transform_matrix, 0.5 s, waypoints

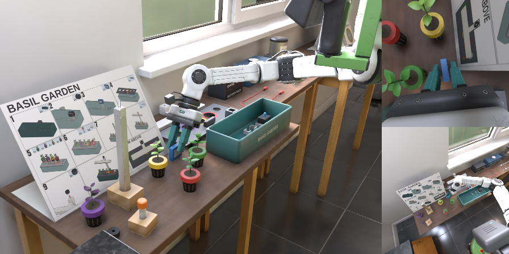R 837 55 41, 9 49 -87, 98 -18 0, 27. Base. Camera 423 976 604, 33 -83 -44, -93 -38 2
matrix: 0.157 0.983 0.090 0.837 0.853 -0.182 0.489 0.055 0.497 0.000 -0.868 0.041; gripper: 0.027
base: 0.000 0.000 0.000

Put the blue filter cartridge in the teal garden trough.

matrix: 0.158 0.983 0.090 0.837 0.853 -0.182 0.488 0.054 0.497 0.000 -0.868 0.041; gripper: 0.000
